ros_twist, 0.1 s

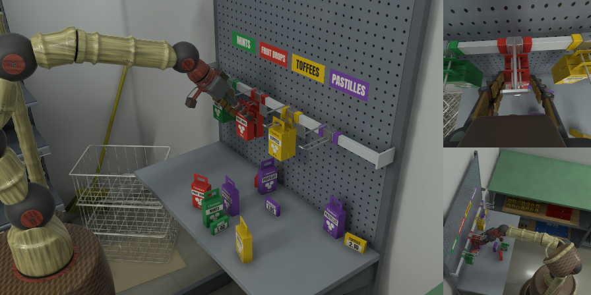R 600 300 291, 53 37 -77, 57 -82 0, 57. Base. Camera 604 -994 924, -4 86 -51, 100 3 -4

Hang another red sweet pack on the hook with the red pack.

twist: {linear: {x: 0.014, y: 0.007, z: -0.003}, angular: {x: 0.00, y: 0.00, z: 0.00}}
gripper: {position: 0.055}
cmd_vel: {linear: {x: 0.000, y: 0.000}, angular: {z: 0.00}}
